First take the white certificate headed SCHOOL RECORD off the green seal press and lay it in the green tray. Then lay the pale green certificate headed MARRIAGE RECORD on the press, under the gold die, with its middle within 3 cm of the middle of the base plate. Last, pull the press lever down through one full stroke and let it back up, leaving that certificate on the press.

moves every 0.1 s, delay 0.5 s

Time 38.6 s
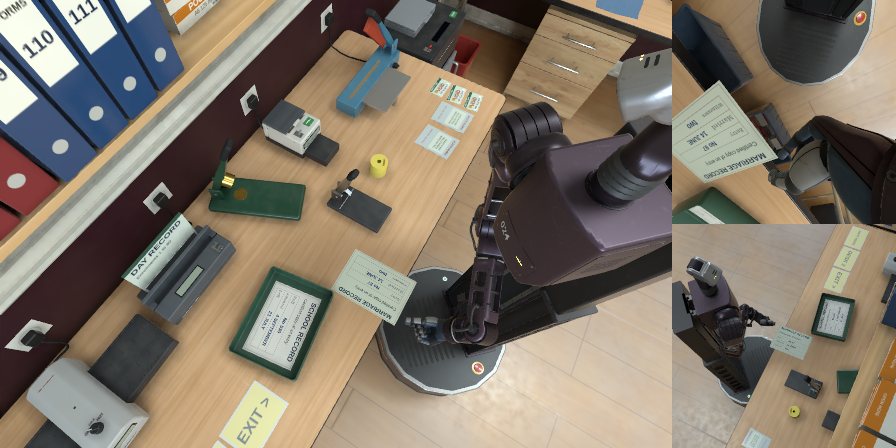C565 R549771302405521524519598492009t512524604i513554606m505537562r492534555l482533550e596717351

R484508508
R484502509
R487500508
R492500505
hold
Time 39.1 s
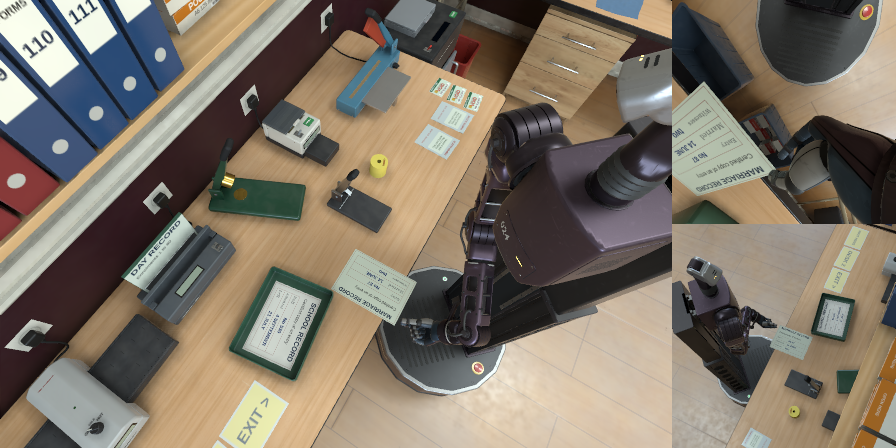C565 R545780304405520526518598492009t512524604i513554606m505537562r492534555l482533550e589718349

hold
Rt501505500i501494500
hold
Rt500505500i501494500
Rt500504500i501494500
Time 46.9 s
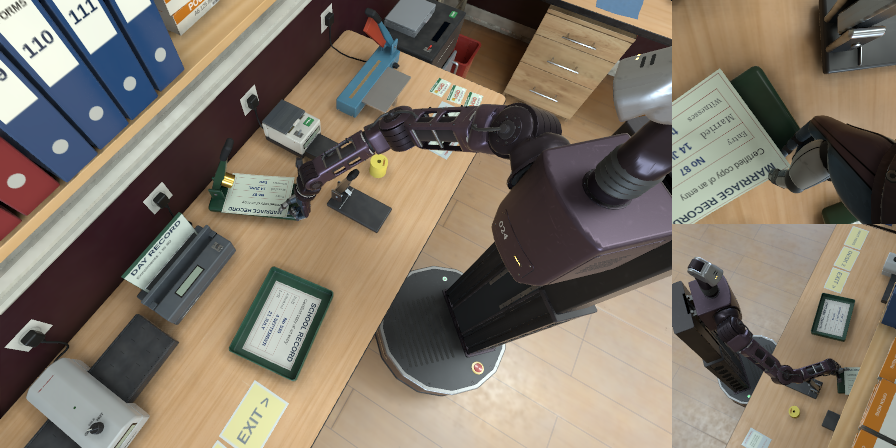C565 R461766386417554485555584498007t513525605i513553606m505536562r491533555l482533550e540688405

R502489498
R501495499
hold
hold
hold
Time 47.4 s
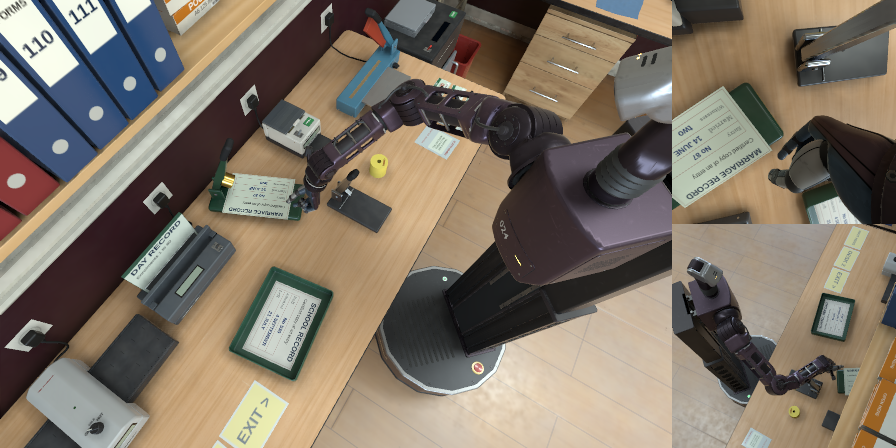C565 R467751385417554485555584498007t513525605i513553606m505536562r491533555l482533550e545679415

Rt500499500i500502500
Rt500492502i500511502m499501510r500499504l501500501
Rt500479502i499523502m499509527r500502523l501498512
Rt500470499i502527499m498533538r498525543l499508532
Rt500473497i502523496m499550530r498549540l495535538
Rm499542514r498548521l493552523
Ri503509497m500520501r501528504l496542504
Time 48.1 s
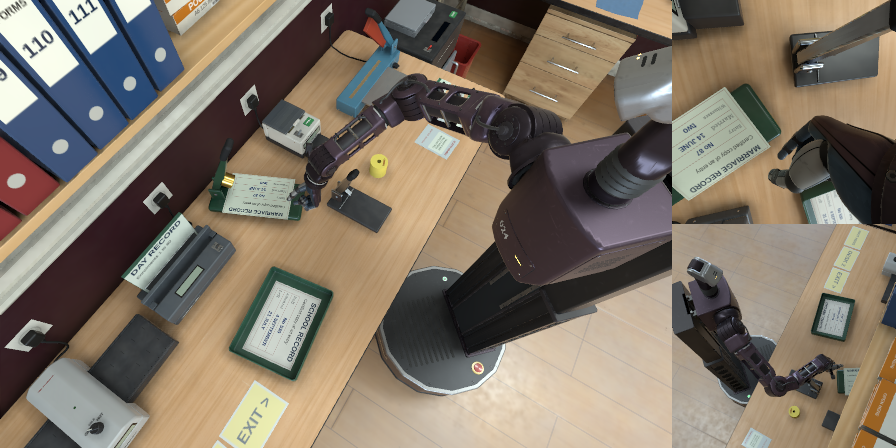C565 R468749385417554485555584498008t512525605i513554606m505536563r491533555l482533550e545678416

Rm500508499r500513498l499522494
Rm500503500r500508499l500509495
Ri501503499
R499499498500502501500
R496497496499504502500
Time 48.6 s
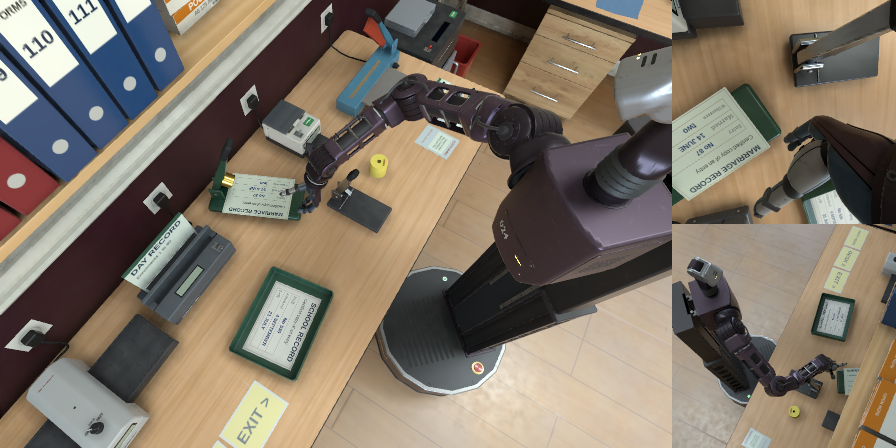C565 R468749385417554485555584498081t512491604i515585605m503585606r489579604l477574592e545678416

R491494492498507503500
R487491489496511505500
R483488487494515507500
R480485485492519508500
R478481484491523510500
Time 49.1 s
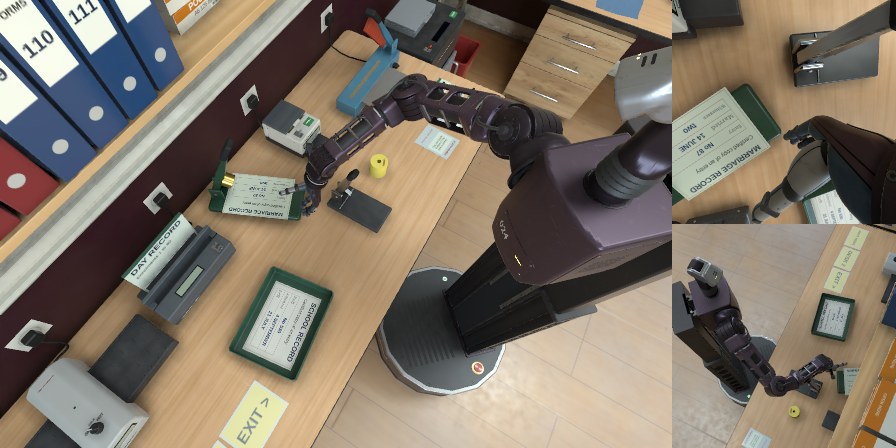C565 R467749385417553486554584497081t512490603i517587605m503590605r489590602l477585587e545679415

R477477484488526512500
R476474484485529513500
R475471486481532515500
R476468487478535516500
R479467491475536517500
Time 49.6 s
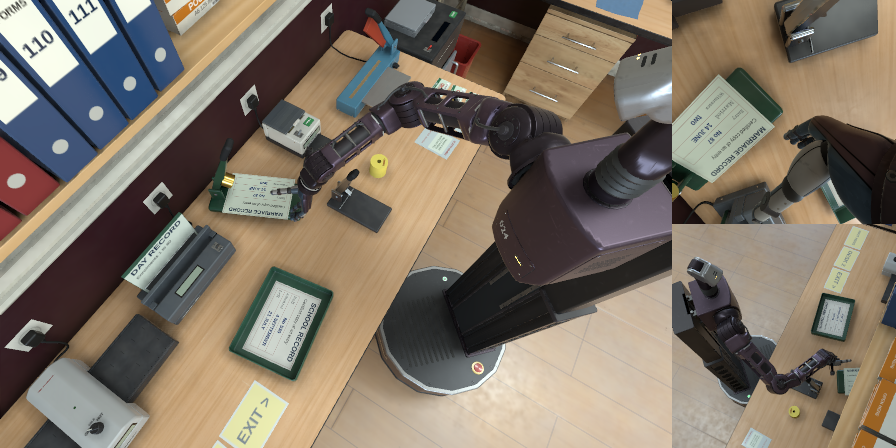C565 R459743380410544502542588477081t512490603i517587605m503590605r489590602l477585587e542683411

R482466494473537519500e499519475
R485466498470538520500e500518475
R488466501468538521500e500517474
R491469506466537522500e501516474
R495471509466536523500e502515474
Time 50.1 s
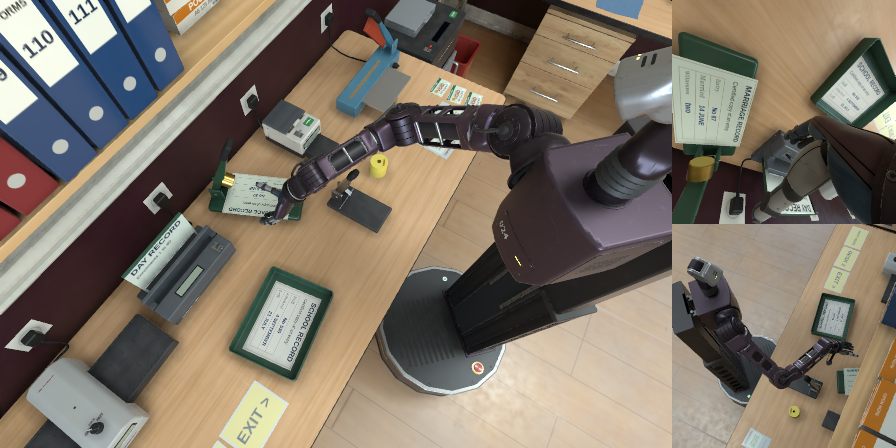C565 R447729374413530540499579439081t512490603i517587605m503589605r489590602l477585587e540692400

R499474512467535523500e502514475
R502477514468533523500e502513475
R504480514470530523500e503511476
R506484515473527522500e503510478
R507487515476525520500e503508480
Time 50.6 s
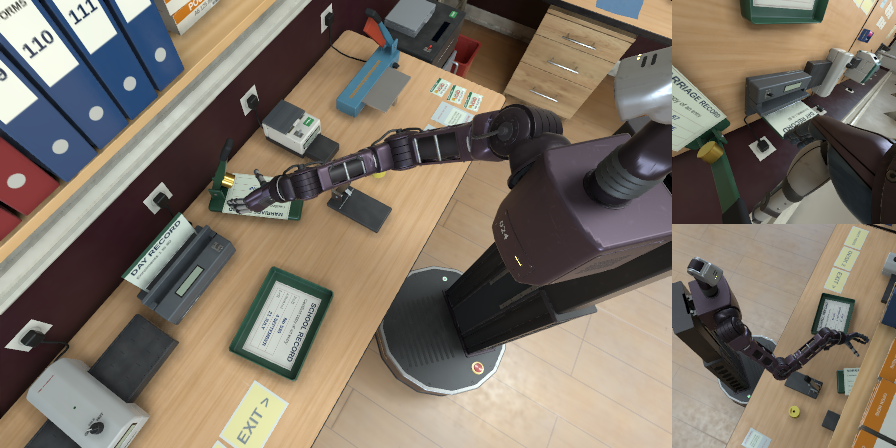C565 R441713376440536571435529430081t512490603i517587605m503589605r489590602l477585587e540700388

R508490514480521518500e503507483
R508491512483518516500e503505485
R507494510487514513500e502504488
R506496507491511509500e501502491
R504497504495507506500
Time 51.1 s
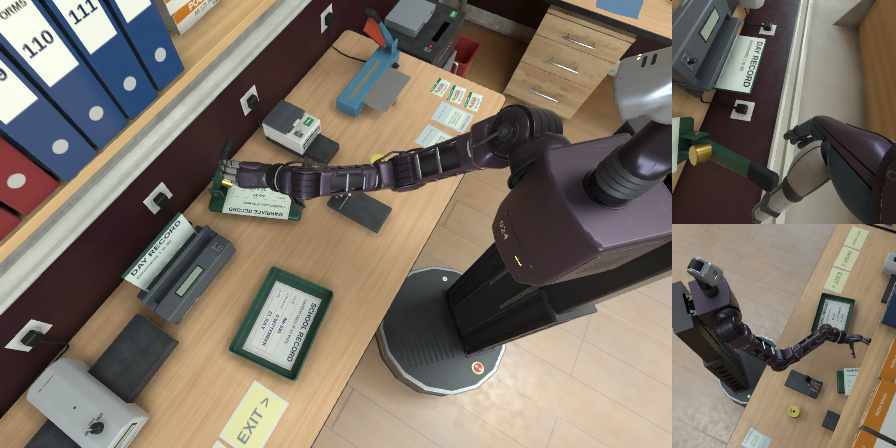C565 R442704384461557572408471474081t512490603i517587605m503589605r489590602l477585587e542705376

R503498501
R501499500499501501500
hold
hold
hold
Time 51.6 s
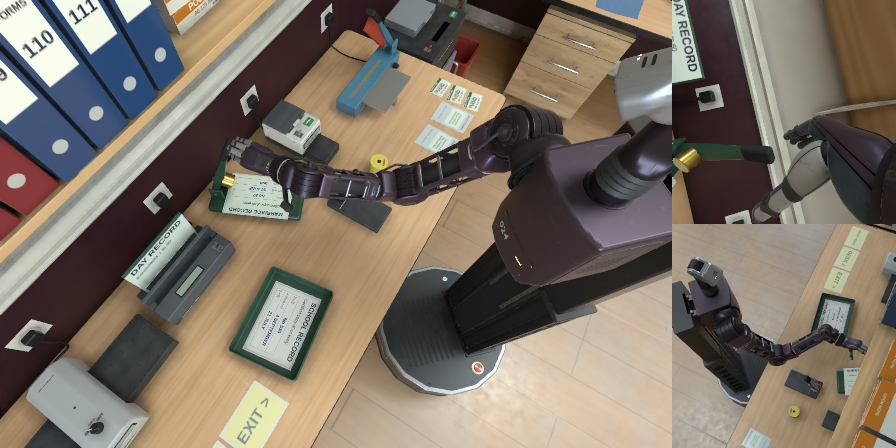C565 R446701389466567566415448508081t512490603i517587605m503589605r489590602l477585587e543707371

R491502503t500511501i500494500m500493499r500493500l500493503
R480505508501500500500t500516501i500489500m500488499r500488500l500489505
R469509513t500514501i500489500m500488500r500489500l500488503
R463512516t500512500i500489500m500487501r500489500l500488501
R467515518t500513500i500488500m500487501r500489500l500490500
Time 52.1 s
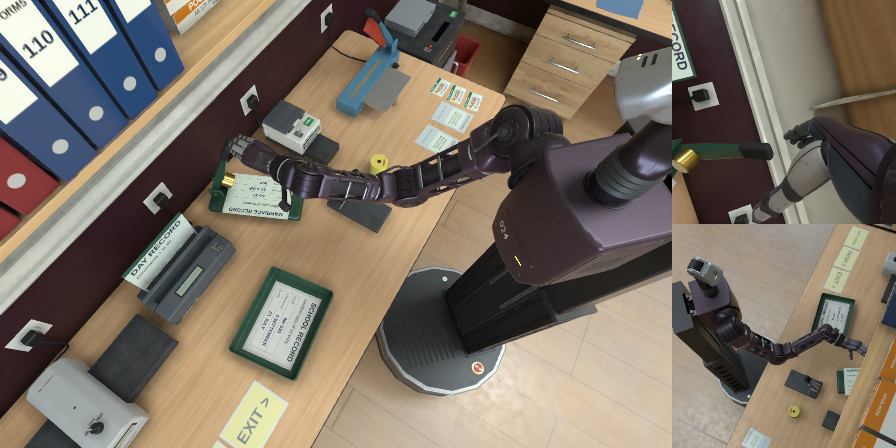C565 R446701390466567566416447510081t512490603i517587605m503589605r489590602l477585587e543707371

R476518519t500512500i500488500m500488500r500489500l499493500
R485518519t500511500i500488500m500488500r500489500l500491500
R491515516t500509500i500489500m500488500r500488500l500496500
R496509509t501508498i500495499m500497499l500496500
R499503503t500502500i500496500m500496500l500497500
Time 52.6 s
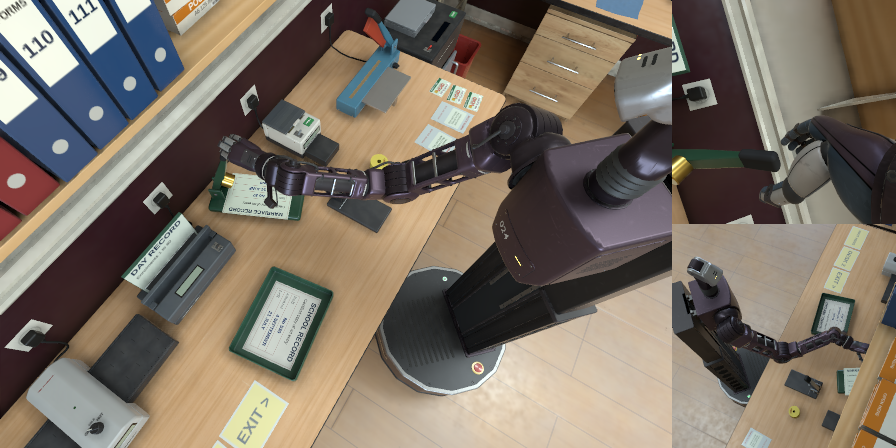C565 R433705395466567567416447510051t512508605i517571605m503573605r489574603l477567592e533699371

R501500500t501509498i500494499m500496499r500497499
Rt502521493i500487497m500492498r500493500l500495500
Rt504532484i499482493m501490496r500494500
Rt504531484i499482492r501494498l500497499
Rt504532483i500480492m500489496r501492497l501496499
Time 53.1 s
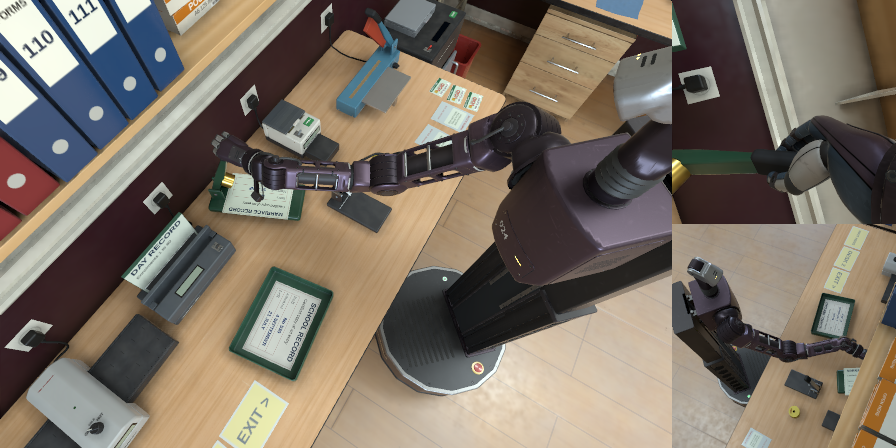C565 R426713403466567566416447510020t513524604i517556605m503558605r489557603l477558592e529695373

Rm500489496
Rt504532483r500493498
hold
hold
R504501499500500501500
R508502498
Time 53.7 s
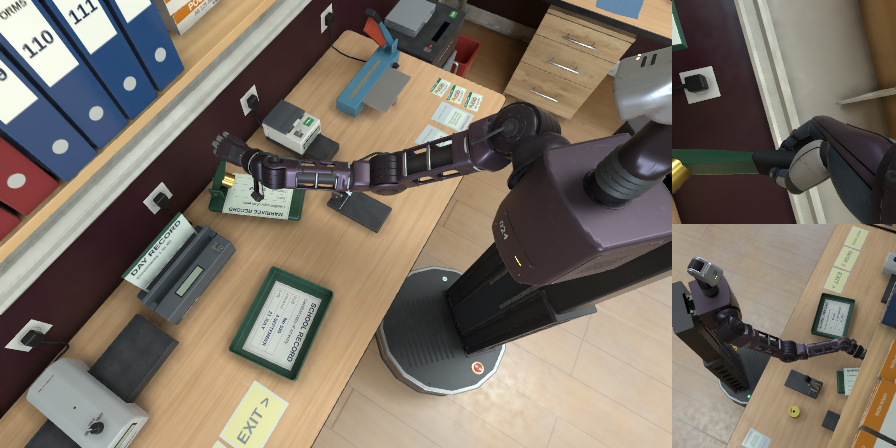C565 R426713403466567566415448510014t513527604i520553605m503554605r490555603l476555592e529695373

R515505497501500502500
R520509497501500503500t504534482i494480491m500491496r501494498l502498499
R526514496501500503500
R531519495501500503500
R535525494500500504500i491479490l499500500
R536530494500500504500
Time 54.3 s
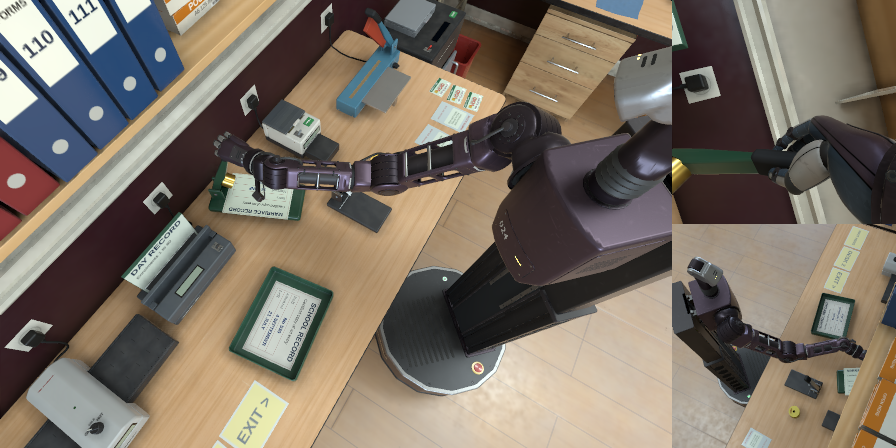C565 R428713403466567566416447510014t514526604i523552605m504553605r489554603l477554592e532698373

R537536494501500504500m501494498r500498499
R536539495501501504500i499479491
R533543495501501505500i501480492m501493498r500499500e528511500
R529546496500501504500
R525549497500500503500t500533482i501476491m500489496
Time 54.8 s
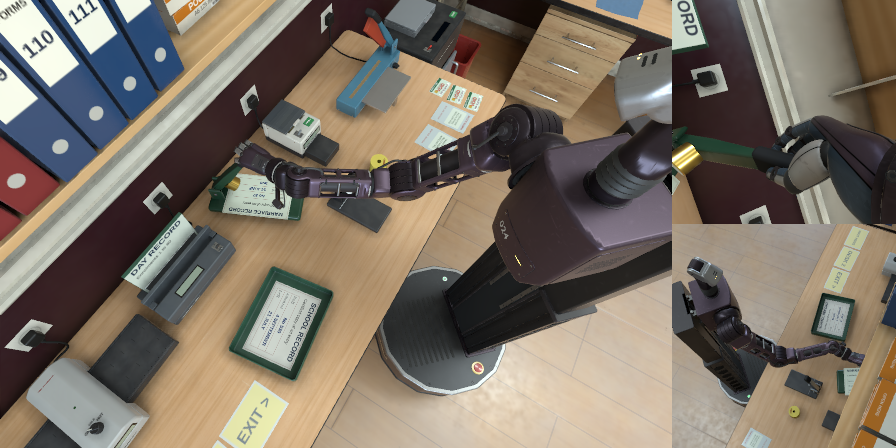C565 R441722401461564566420441509014t515526604i520553605m503552604r490550601l478552591e547708374

R520551497499501502500t498531483i500476491
R513550498499501501500t495530484m501485494
R509547499498501499500
R505541500497501497500t493528486m502482493
R502537501496501496500
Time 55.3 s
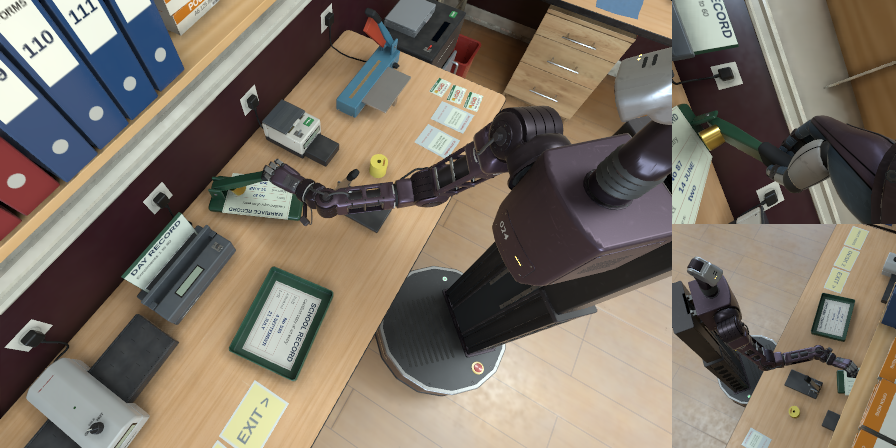C565 R456741399455557568426433508017t519528603i517558606m504556606r490550601l477552591e559713374

R499529502t489527486m502480492
R499525503495500493500t496529485m503483494r500496499
hold
hold
hold
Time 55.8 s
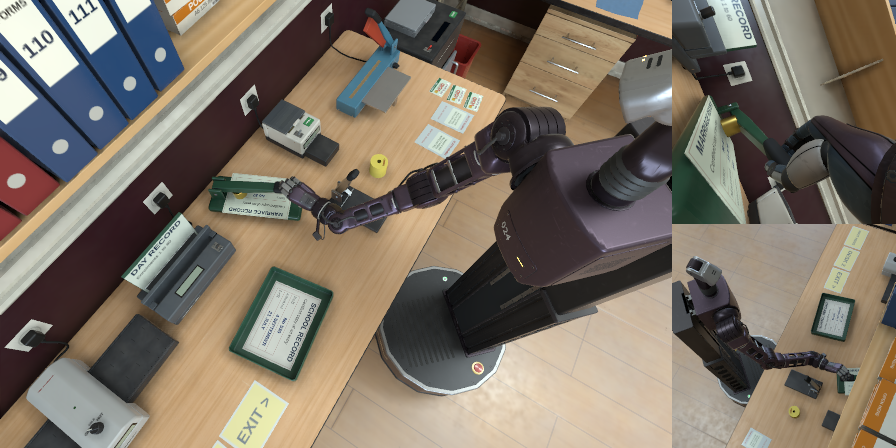C565 R462758398449550570434425505020t522529602i513563606m501560606r490551602l477552591e551711371

hold
R497518504
R496514504495500491500
R496506504495500490500
R495496504
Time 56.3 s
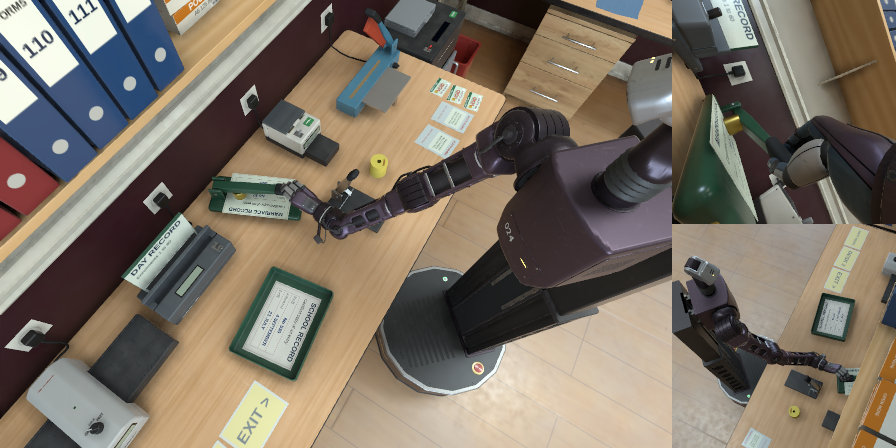C565 R463760398448548571436424505019t521534601i512567606m500564606r488555603l477552591e547709369

R493484504495500491500
R491473504495500491500
R487465504496500490500i504470492m502483495
R483461504497500491500
R478458504497500492500
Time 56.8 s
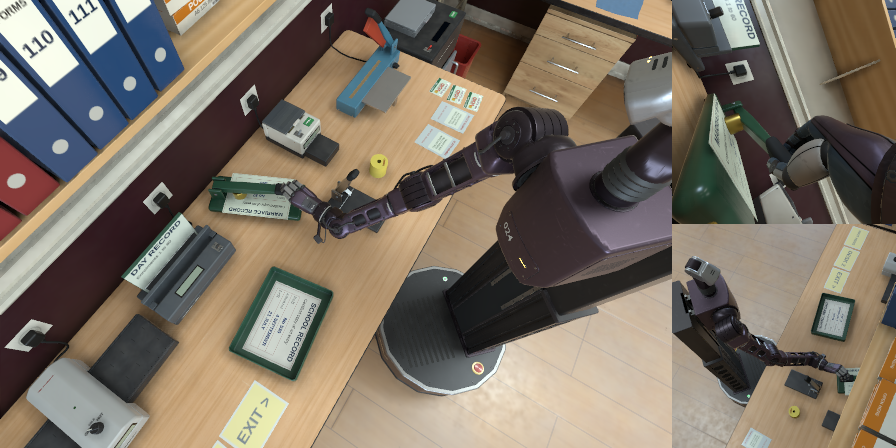C565 R463759398450551570433426506019t523533602i512566606m501563606r489553603l477552591e553712372

R473457505497500492500t496528485m501488496
R469458505498500492500t497529484i497474491r501497499
R466460504498500493500t498531482
R464464505499500494500
R464467505499500495500t501531482i500479493m500491497
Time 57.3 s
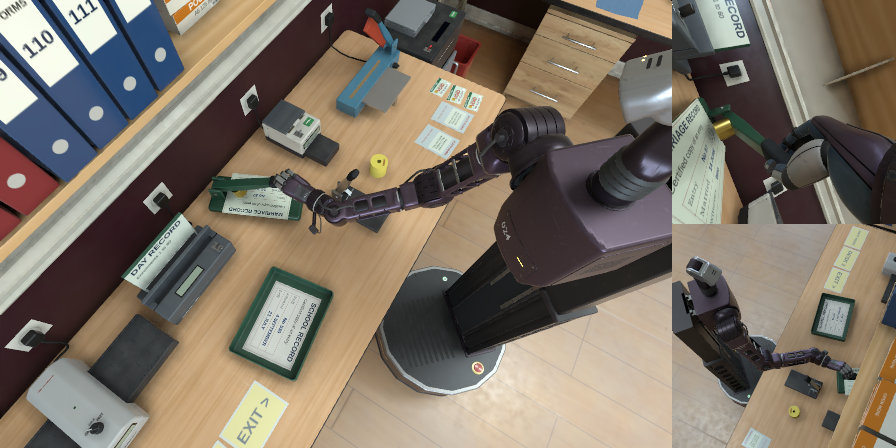C565 R458742399455557569426433508017t522530602i519561607m503557606r489550602l477552591e559714373

R464472505499500495500
R467477505499500496500
R471482505499501497500t504531481i500481493m501491496r501492497
R477486504499501498500t505530482
R484491503
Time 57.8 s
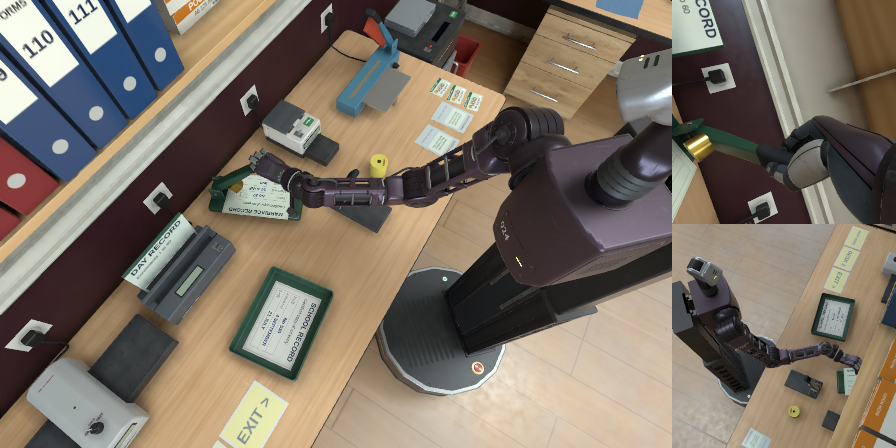C565 R443723401461563567420441509014t518530603i516557606m503556606r489553603l477552591e544707373

R490494502
R495496501t506531482i498483494m500492497r500491497l500496500
hold
Rt508532481
hold
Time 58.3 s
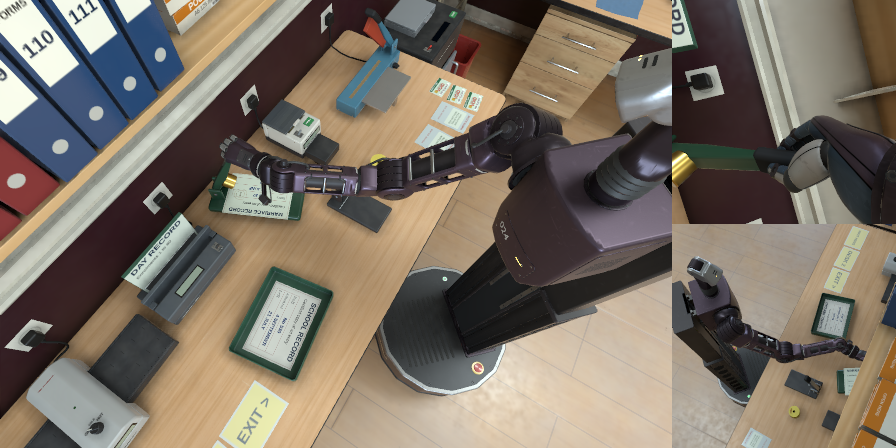C565 R429714402466566567416447509014t518529603i518556606m504556606r490556603l478556592e531697372

Ri500484495r501491497l501495499
Rt505518493i500492498m500496499r501495499l500498500
Rt499500500i500499500m500499500r499500500l499500500
R502498499t499498500i500502500m500502500r499502500l499502500
Rt500497500i500504500m500504500r500504500l500504500
R504494495t499489500i500510499m500510499r501508499l499509500
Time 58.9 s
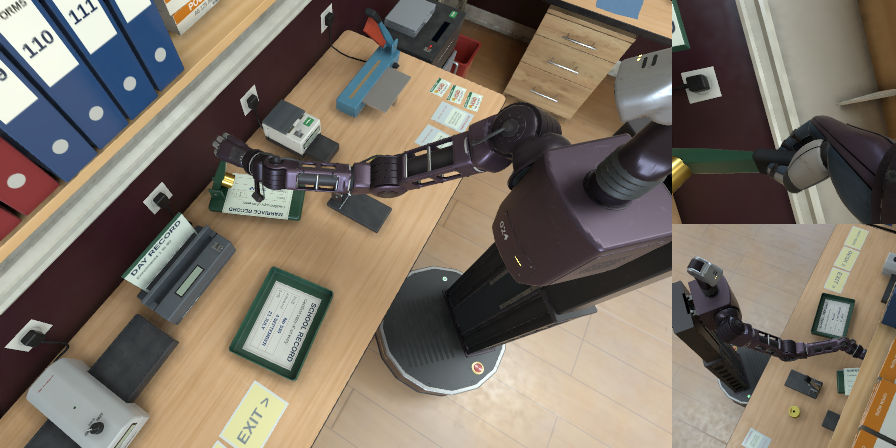C565 R426713403466566567415448509015t518529603i516555606m504556606r490556603l479557592e529696372

R508486487500500500500t497474500i500521499m500516499r501520499l499520498
R513480480t497470501i501525500m500528499r500524500l499525494
R518476476t497476500i501519500r500519500l500517494
R529476478t498486498i501509499r500511499l499509496
R542479483i500504499r500506499l499503498
R546485489t499498499i500503499r500504499
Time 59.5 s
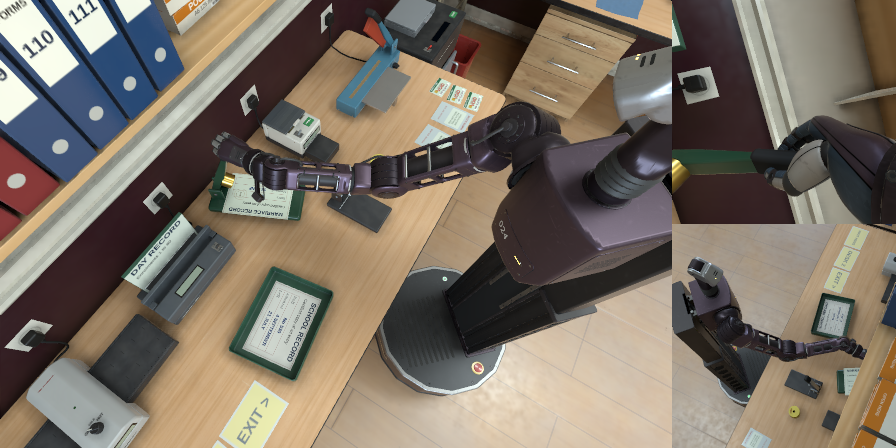C565 R428711401466566567416447510040t517515604i516568605m504567606r490568603l477570592e530697371

R539490493
R525493496e516509504
R511497498e507503504
R503499499
hold
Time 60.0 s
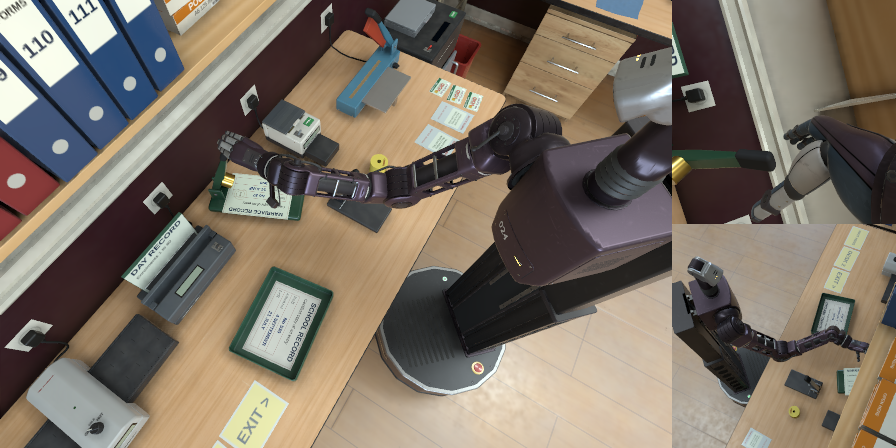C565 R443701392465567566416447509081t513490603i517588605m503589605r490589602l477586587e541706369

hold
hold
hold
hold
hold
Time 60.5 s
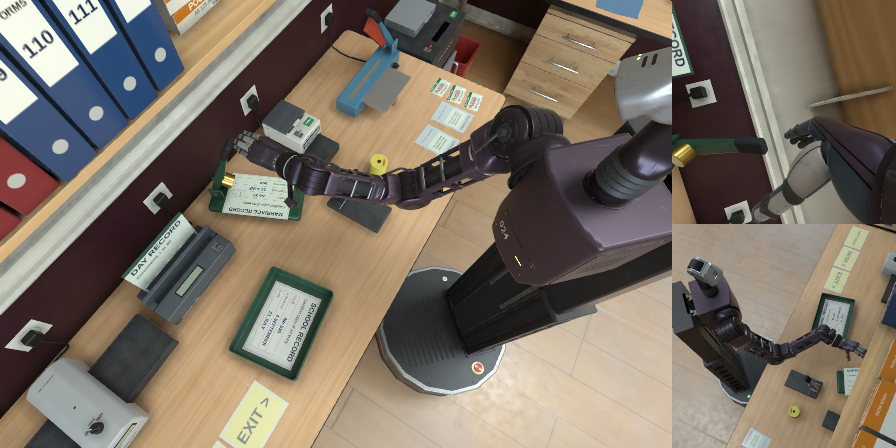C565 R449699391466566567416447510081t513489603i517589604m503589605r490590602l477585587e545708370

hold
hold
hold
hold
hold
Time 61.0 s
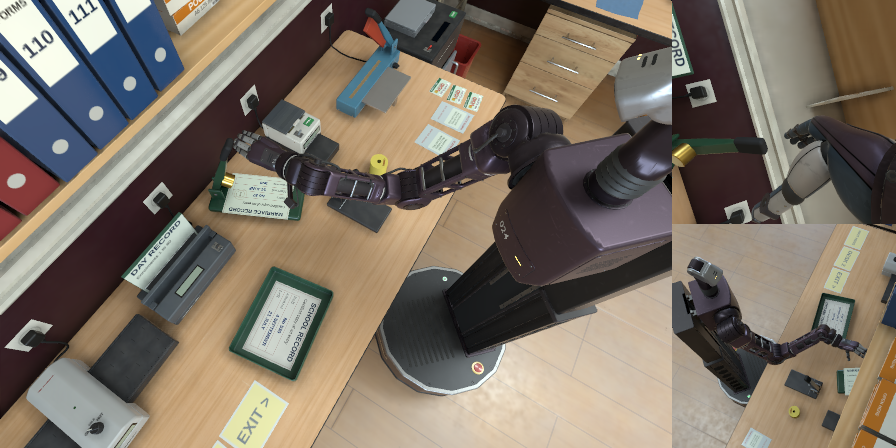C565 R449699391466566567416447510081t513489603i517589604m503589605r490590602l477586587e545708370

hold
hold
hold
hold
hold
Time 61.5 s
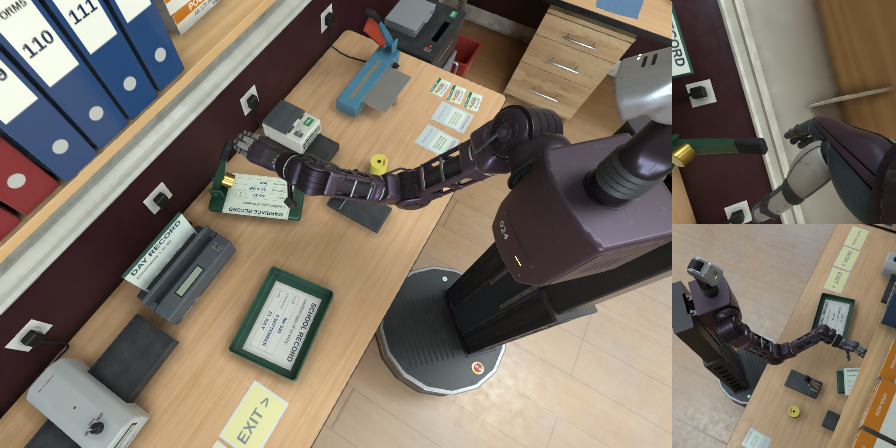C565 R449699391466566567416447510081t513490603i517589604m503589605r490590602l477586587e545708370

done
